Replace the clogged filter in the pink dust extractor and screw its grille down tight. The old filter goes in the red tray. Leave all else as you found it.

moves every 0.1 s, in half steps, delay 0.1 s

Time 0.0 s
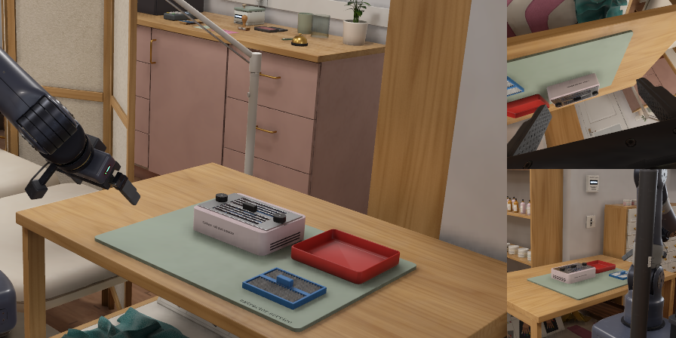C518 R442625604528566570412489546110e367535594

hold
R500494500
R500480500e500482500
R500468500e503464499
R501464498e504458497
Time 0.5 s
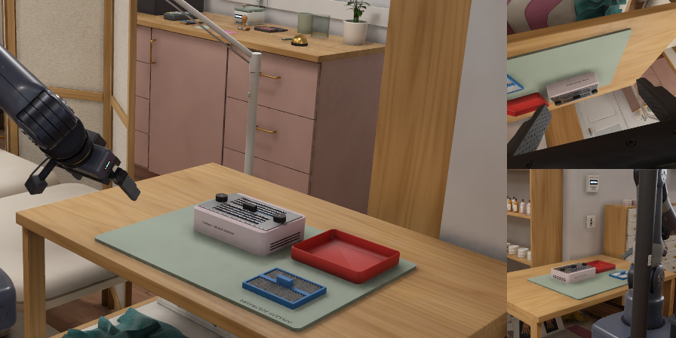C518 R442622604528566570412489546110e367534594

R500474500e503470499
hold
hold
hold
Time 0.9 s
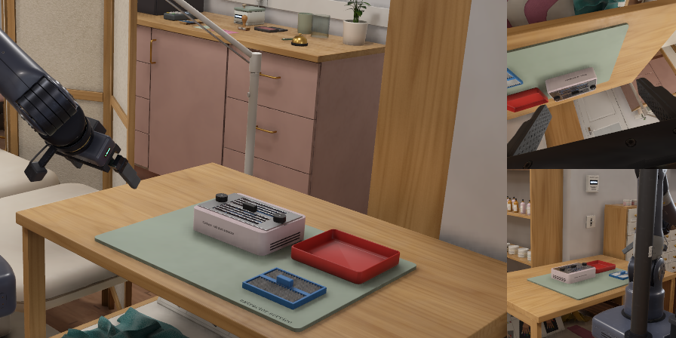C518 R442617604528566570412489546110e367527594

hold
R503498499500500500460
R509498500500498504460
R518500505497496510460
R535500510492492518460
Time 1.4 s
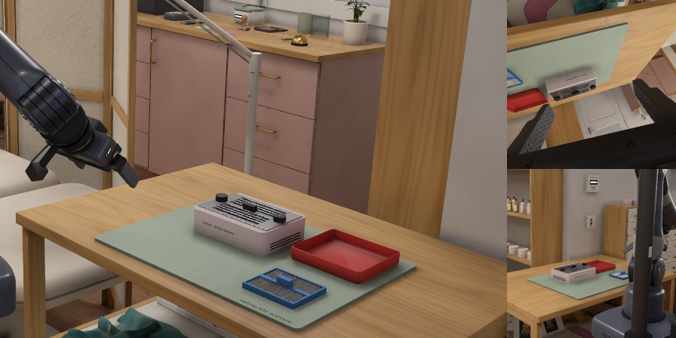C518 R443617604527566570412488545097e368527593

R552502517490488526460
R570506530484486533463
R583510544477488533500
R591514559472492530500
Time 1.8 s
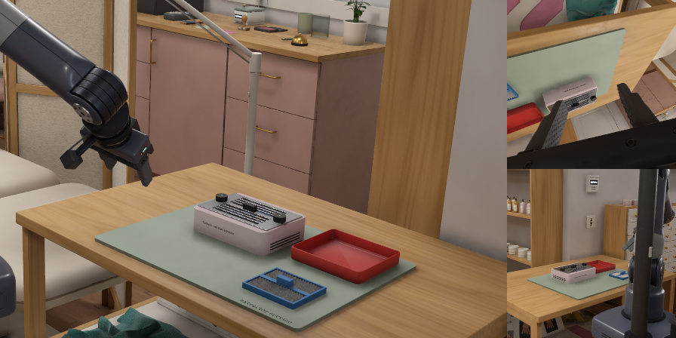C518 R453618607508575565412475540061e381528589

R589518570469494527500
R582520579468496521500
R577524588467500514500
R569524595468502508500
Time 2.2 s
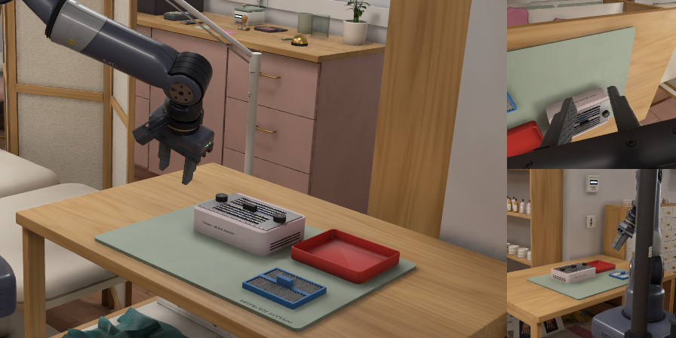C518 R473621621488588546416466542042e404533593

R561524597470504504500
R551524603472506501500
R541526607474506497500
R534526612476508494500
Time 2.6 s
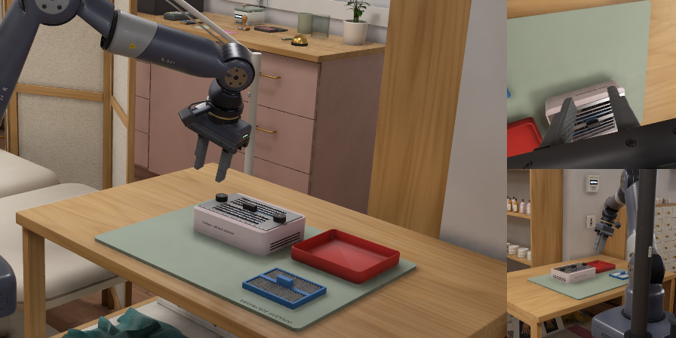C518 R486627642484596525418473551042e420542606

R527526613478510490500
R516524612482510488500
R509522608484508487500
R502518592488508489500
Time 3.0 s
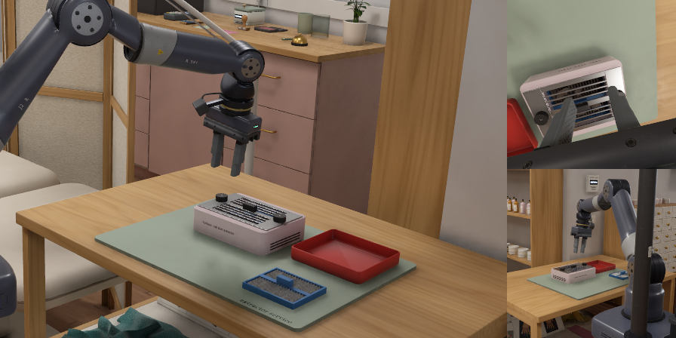C518 R493632667491599508421488560042e427553623

R499514572490506490500
R495510550493504492500
R497506530498504495500
R498502512
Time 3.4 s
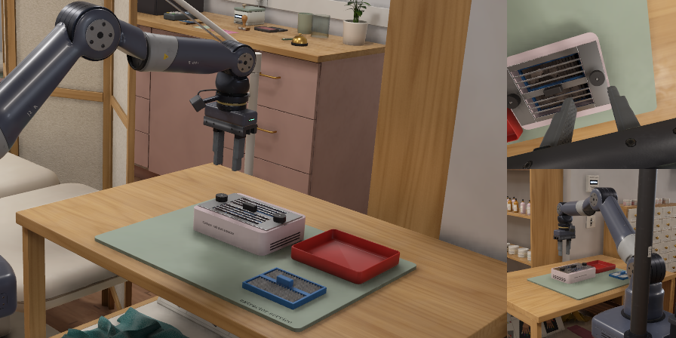C518 R493636683499600500423499564042e428561634

R499498502
hold
hold
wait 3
R500496496
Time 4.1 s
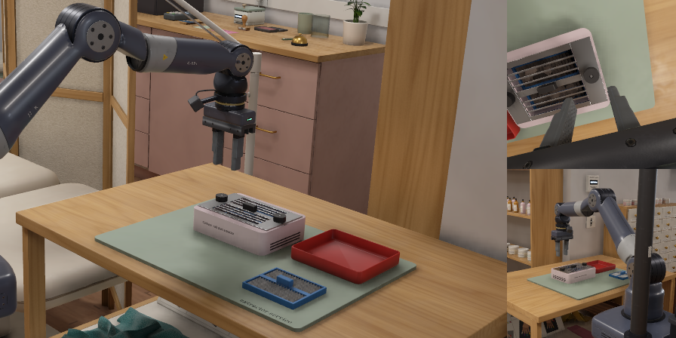C518 R493636685500600500424500565042e428561635

hold
hold
hold
R496508498
R495518497
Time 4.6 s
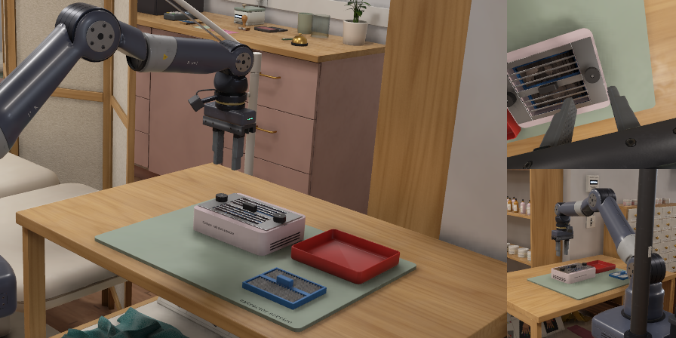C518 R493636685500600500424500565042e428561635

R493534496
R493548496
R493554496
R493550496
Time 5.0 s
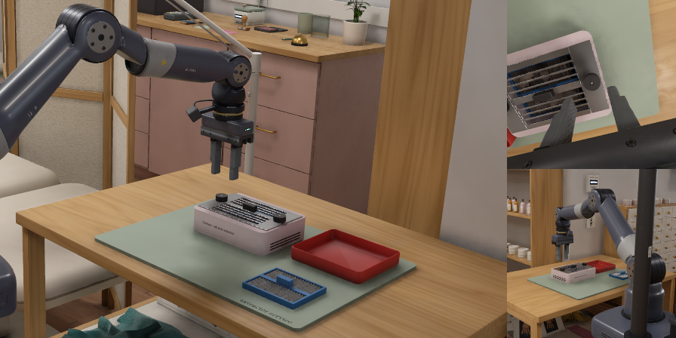C518 R492643685500600500424500565042e428562636

R494542494
R497532496
R499520497
R498512499
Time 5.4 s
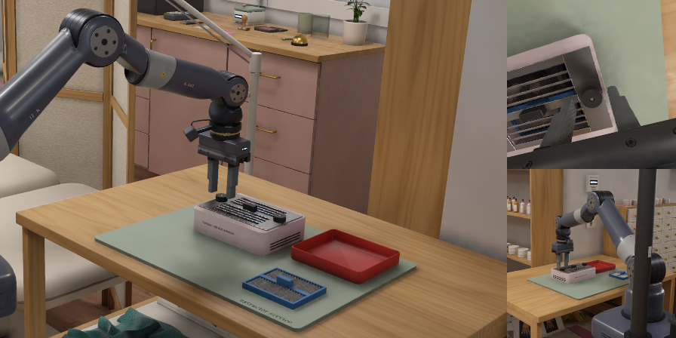C518 R492653684500600500424500565042e429564637

hold
hold
R499498497
hold
R499498497498500499460
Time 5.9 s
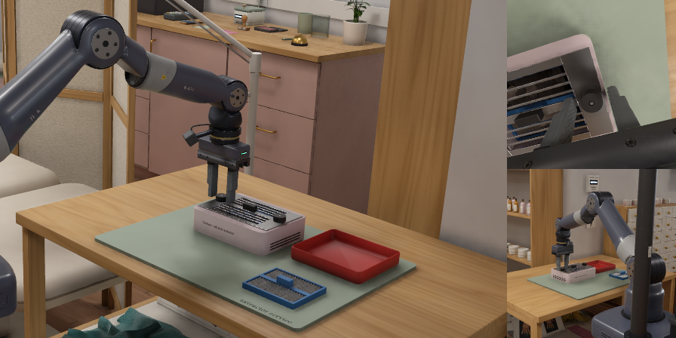C518 R492655684500600500424500565042e430565637

R498498499498500499460
R498500499500500500462
hold
hold
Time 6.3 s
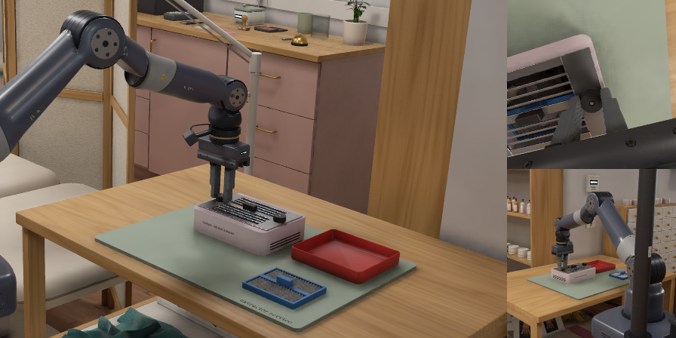C518 R492655684500600500424500565025e429565637

hold
R498500499500492500500
R498498499500452500500
R498498499500410500500
R498498499501390498500
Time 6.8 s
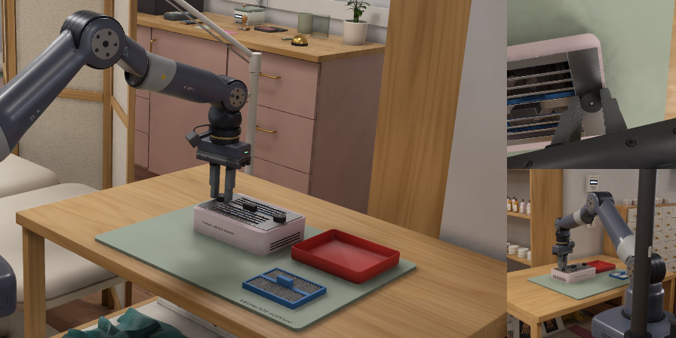C518 R492655684500600499411500545025e430565637

R498498499501388498500
R498498499501388498500
R498498499501386498500
R498498499501388498500
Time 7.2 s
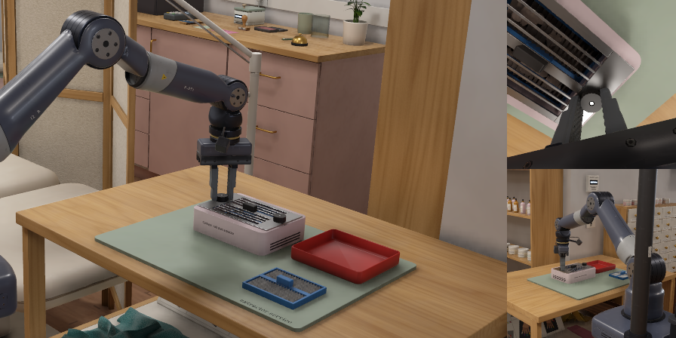C518 R492655684500600500406500465025e430565637

R498498499501386498500
R498498499501386498500
R496498498501388498500
R496498498501388498500
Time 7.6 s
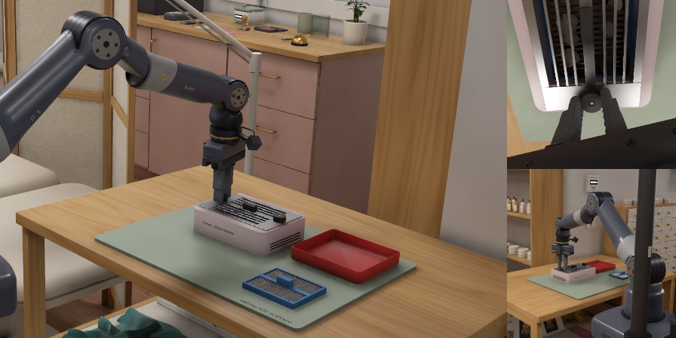C518 R492655684500600500464500407025e430565637

R496498498501386498500
R496498498500386500500
R496498498500386500500
R496498498500388500500
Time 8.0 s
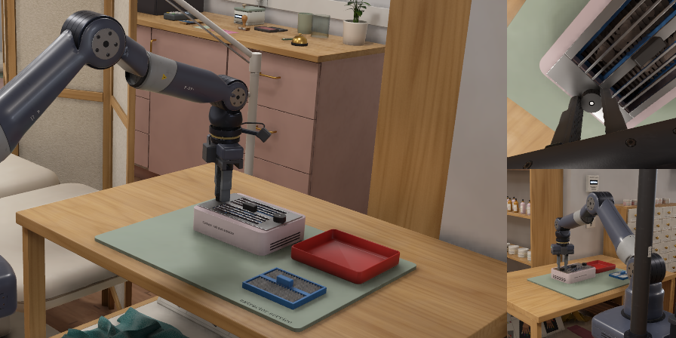C518 R492654685500600500545500411025e430565637

R497498496500386500500
R497498496500388500500
R497498496499388497500
R497498496499388497500
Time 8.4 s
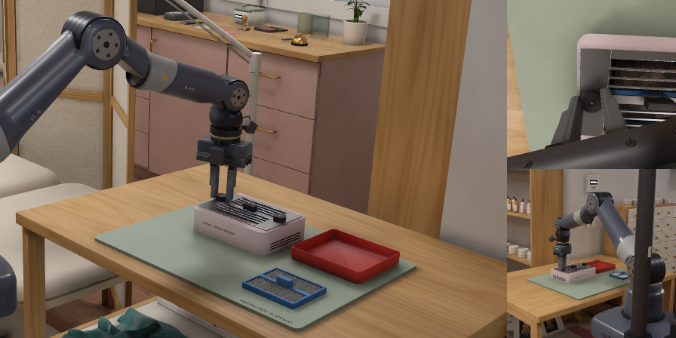C518 R492654685499600500596501473025e430565637

R499498497499386497500
R500498496499388497500
R500498496499388497500
R500498496501388498500
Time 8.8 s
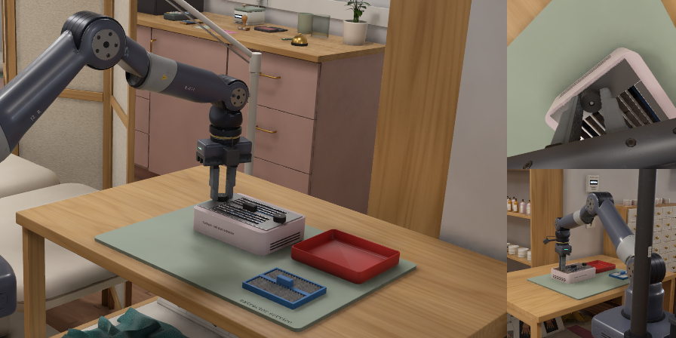C518 R492654685499600500584501554025e430565637

R502498496501388498500
R501498498501388498500
R501498498502388496500
R501498498502386496500
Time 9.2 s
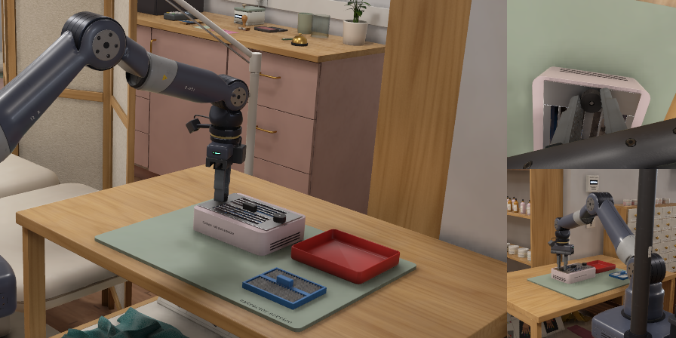C518 R491654685499600499517501599025e430565637

R501498498502394496500
R503498499501432498500
hold
hold
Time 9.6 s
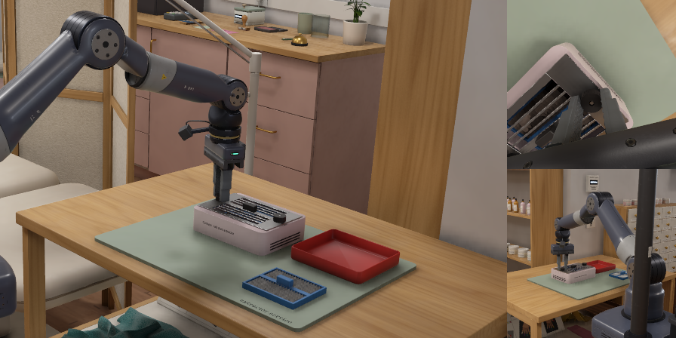C518 R491654684500600499457501590025e430565637

hold
R499498497500500500500
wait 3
R500498500503548499510
R503498499502594501509
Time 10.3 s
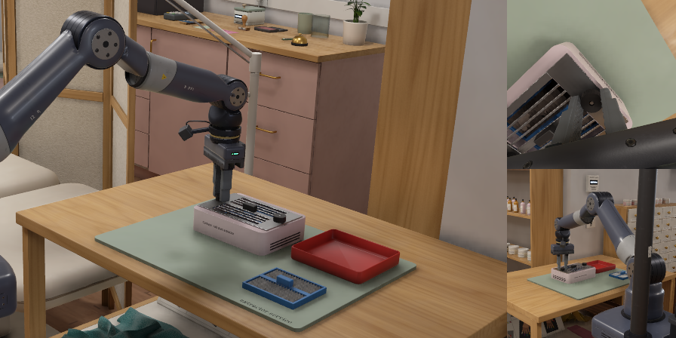C518 R491654684500600499460501591025e430565637

R503498499500612500500
R499500497500612500500
R496498498500614500500
R498498499502612501500
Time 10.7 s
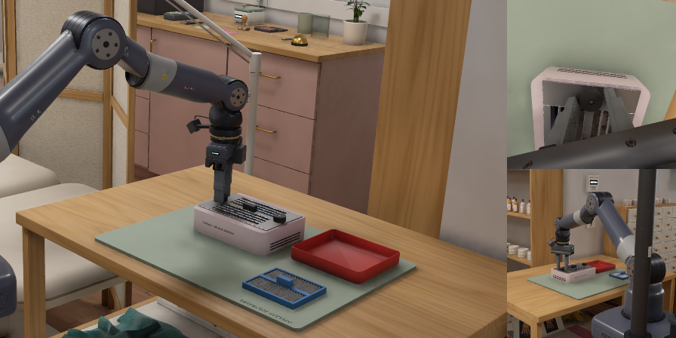C518 R492654684500600500540500592034e430565637

R500500500502612501500
R499498497499612502500
R499498497499614502500
R498498499500614500500
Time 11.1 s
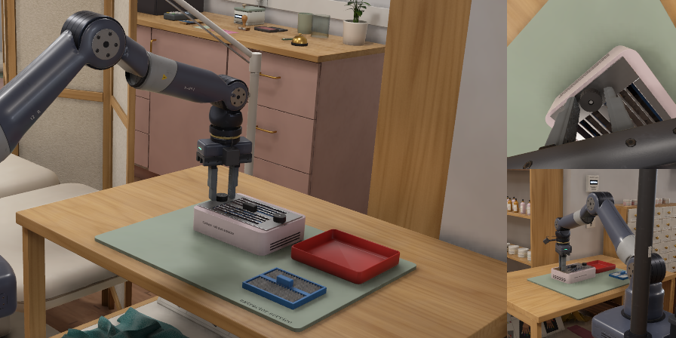C518 R492654685500600500595500532034e430565637

R498498499500612500500
R498498499502612501500
R499500497502614501500
R499500497499612502500
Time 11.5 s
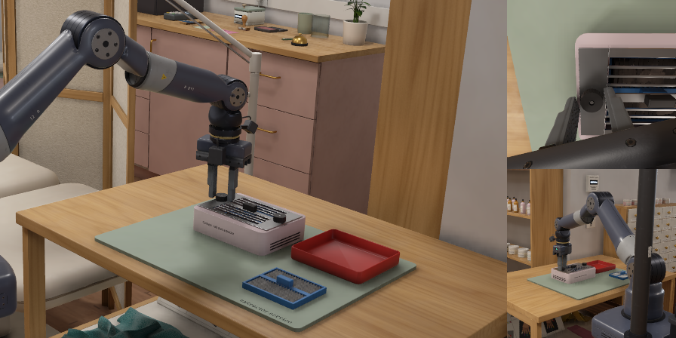C518 R492654685500600500587500451034e430565637

R499500497499612502500
R500498500502612501500
R500498500502614501500
R499498497500612500500
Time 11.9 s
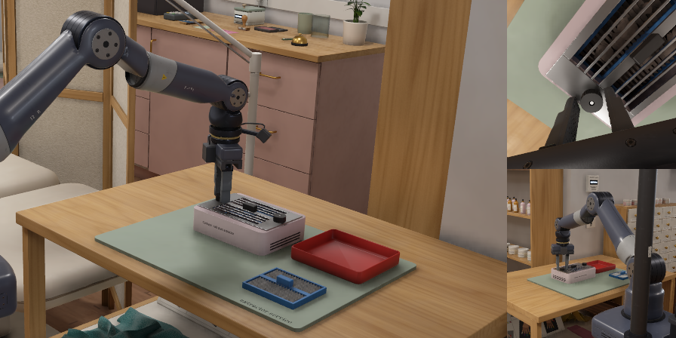C518 R492654685500600501522501403034e430565637

R499500497499614502500
R498498499500614500500
R498498499500612500500
R498498499502612501500
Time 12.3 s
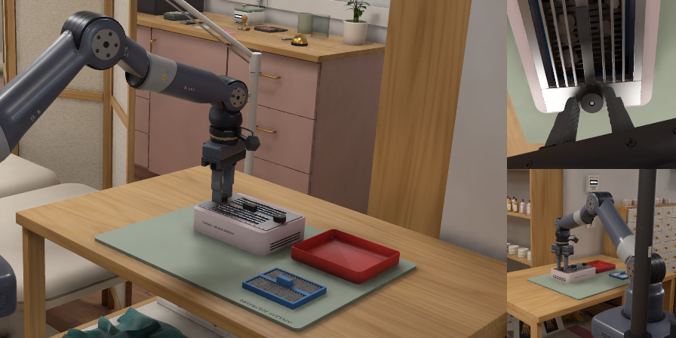C518 R492655685500600500442500418034e430565637

R499498497502612501500
R499498497500612500500
R499498497499612502500
R498500499499606502500
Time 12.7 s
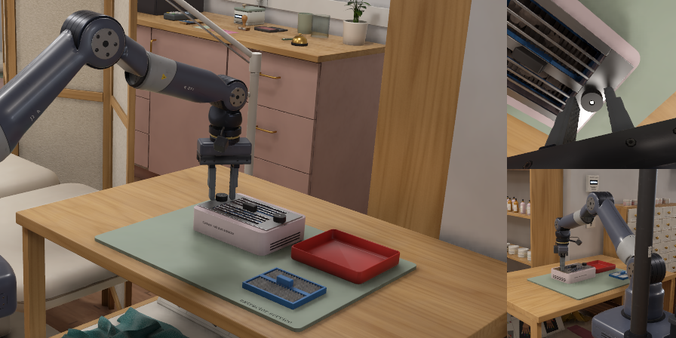C518 R492654685500600500401500488034e430565637

R500500500500568500500
hold
R499498497
hold
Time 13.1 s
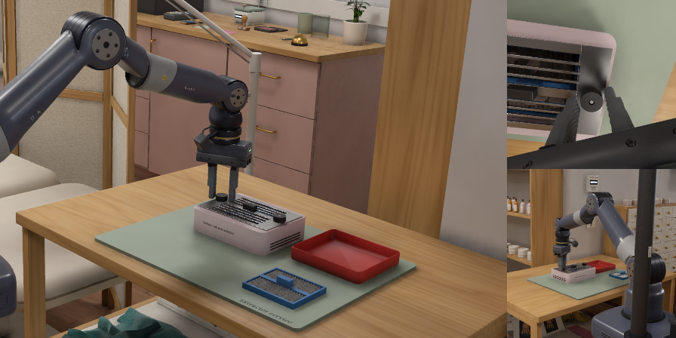C518 R492655685500600500404500528034e430565637

R499498497500500500466
hold
hold
hold
R501498498501492498500
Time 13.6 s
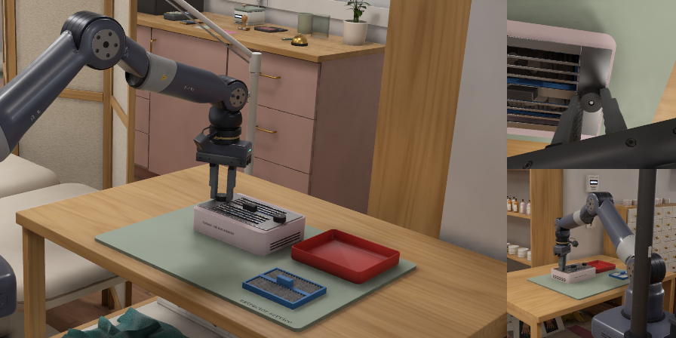C518 R492655685500600500404500528024e430565637

R501498498501454498500
R501498498500412500500
R501498498500390500500
R501498498501388498500
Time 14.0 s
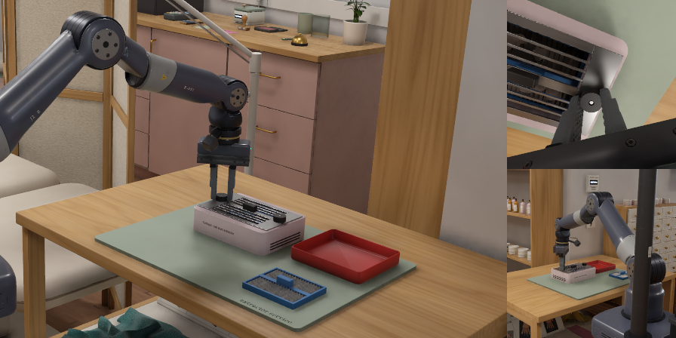C518 R492655685500600500400500495024e430565637

R501498498501386498500
R501498498501386498500
R501498498501386498500
R501498498501388498500
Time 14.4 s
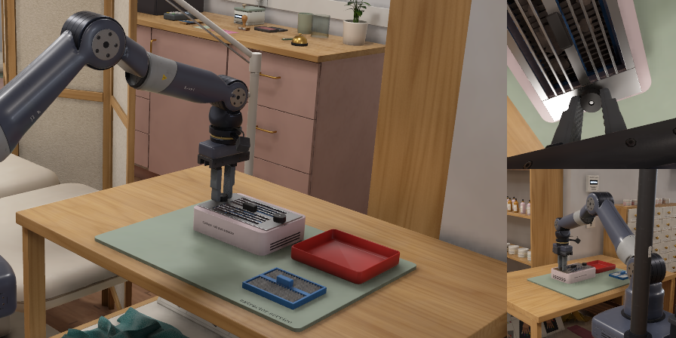C518 R492655685499600500437499423024e430565637

R501498498501386498500
R501498498501386498500
R501498498501386498500
R501498498501388498500
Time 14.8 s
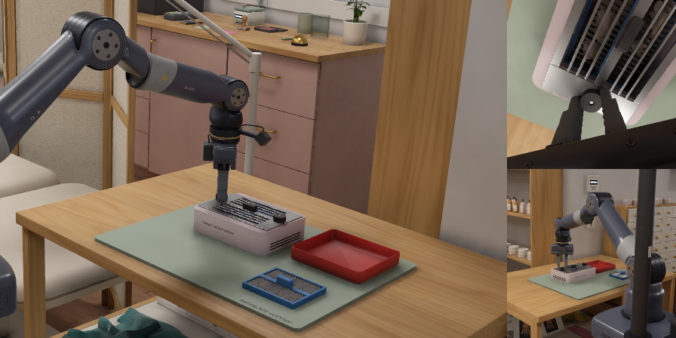C518 R492655685499600499515499401024e430565637

R500498500503388499500
R500498500503388499500
R500498500501386498500
R501498498501386498500
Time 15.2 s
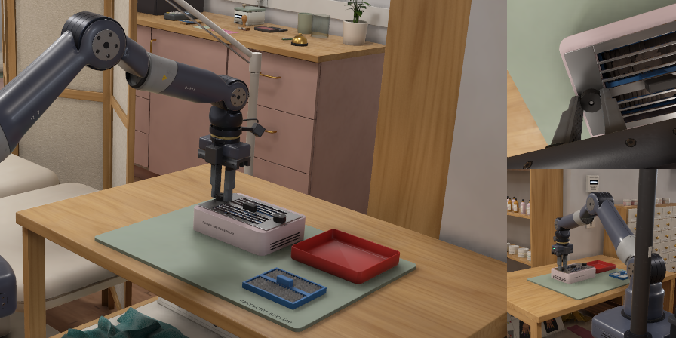C518 R492655685499600499583500445024e430565637

R501498498501388498500
R501498498501388498500
R501498498501388498500
R501498498501386498500
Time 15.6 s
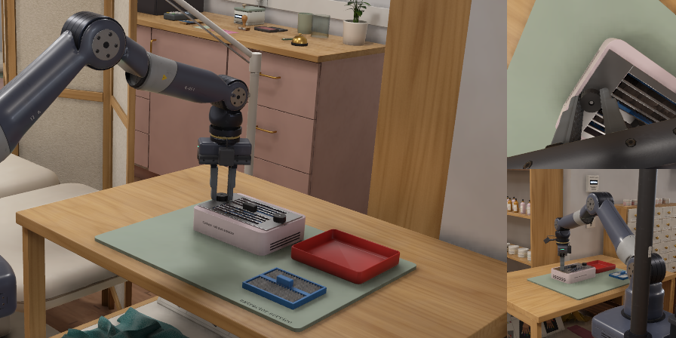C518 R492654685500600499597501525024e430565637

R500498500501388498500
R500498500501388498500
R500498500501386498500
R501498498501388498500
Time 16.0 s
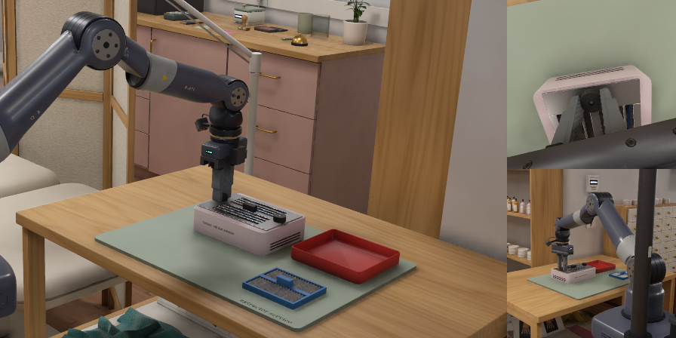C518 R492654685499600499546501589024e430565637

R501498498501388498500
R501498498503396499500
R500498500503432499500
hold
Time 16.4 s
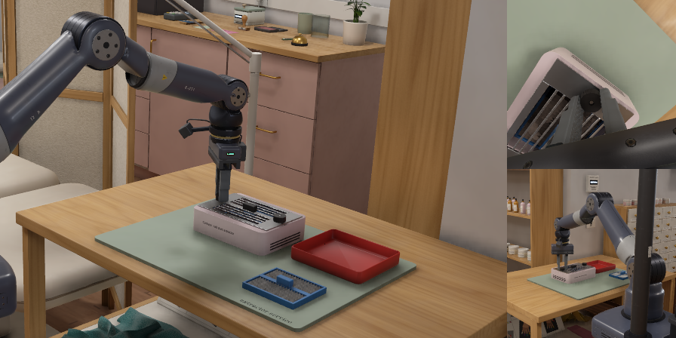C518 R492654685499600499467501594024e430565637

R500498500501496498500
hold
R501498498501508498510
R501498498501548498500
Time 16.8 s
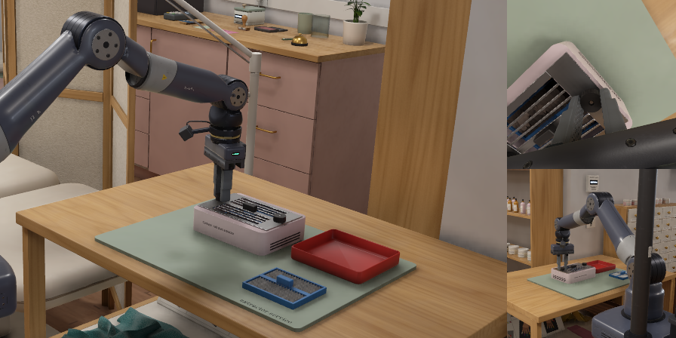C518 R492654685500600499456501590024e430565637

R498498499502590501500
R496498498502608501500
R499498497500612500500
R499498497500614500500
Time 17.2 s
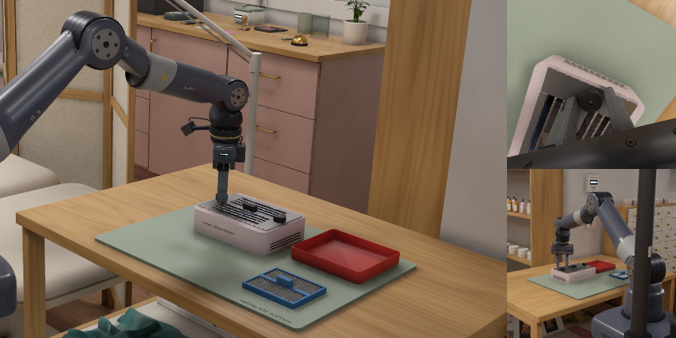C518 R492654685500600500509500600034e430565637

R498498499499614502500
R498498499499612502500
R498500499500612500500
R498498499500612500500
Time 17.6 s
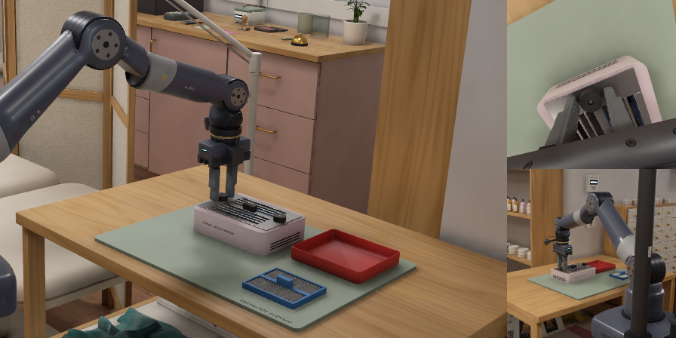C518 R492654685500600499580501559034e430565637

R499498497502614501500
R499498497502614501500
R499498497500612500500
R498498499499612502500
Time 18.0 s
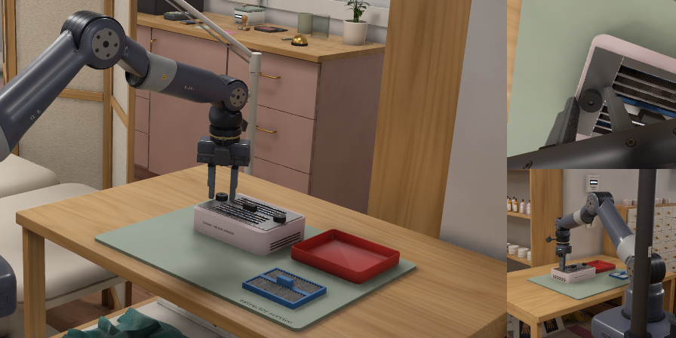C518 R492654685500600500598500480034e430565637

R498500499499614502500
R501498498500612500500
R499498497500612500500
R498498499502612501500
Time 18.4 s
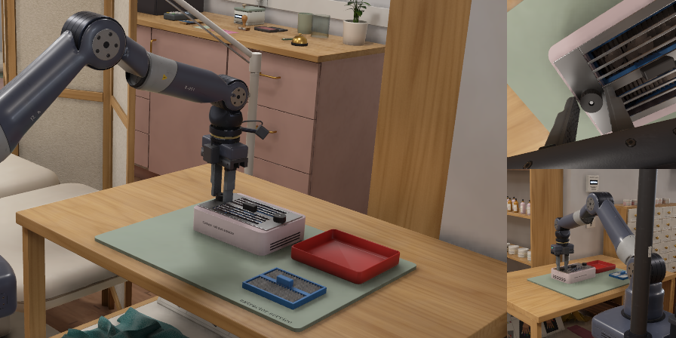C518 R492654685500600499551500414034e430565637

R498498499502612501500
R499498497500612500500
R499498497500612500500
R500500500500614500500
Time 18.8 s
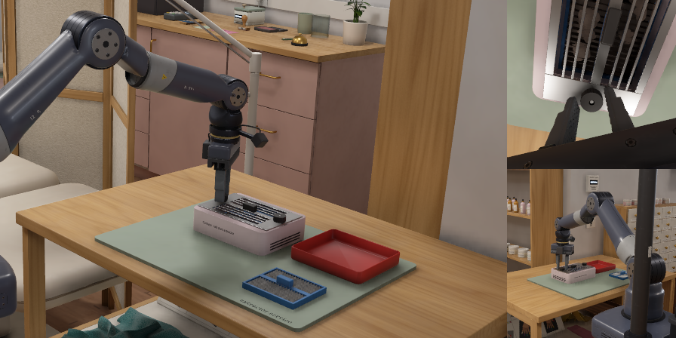C518 R492654685500600500471500404034e430565637

R500498500500614500500
R498498499502612501500
R499498497502612501500
R499498497500614500500
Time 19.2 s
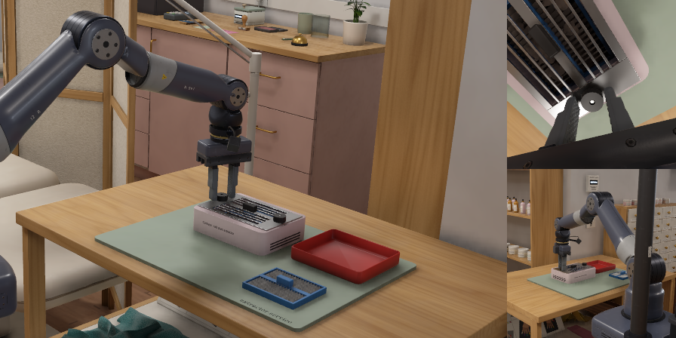C518 R492654685500600500409500458034e430565637

R499500497499604502500
R498498499500566500500
hold
hold
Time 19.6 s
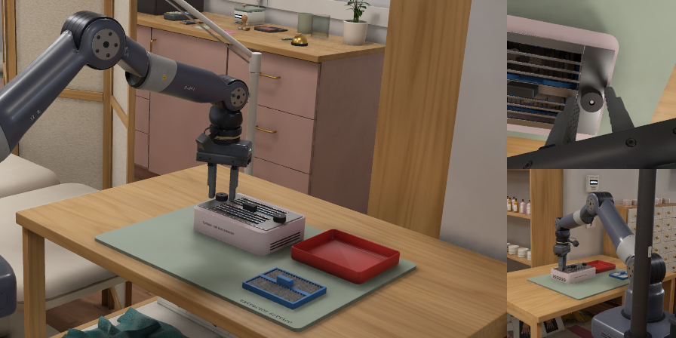C518 R492654685500600500404500527034e430565637

hold
R499500497500500500466
hold
hold
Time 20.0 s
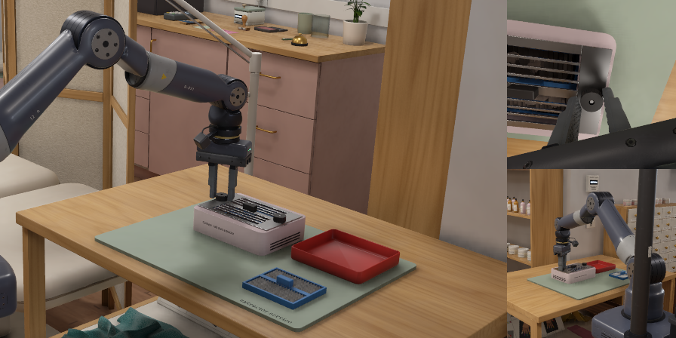C518 R492654685500600500404500528026e430565637

hold
R501498498500492500500
R501498498500454500500
R501498498500412500500
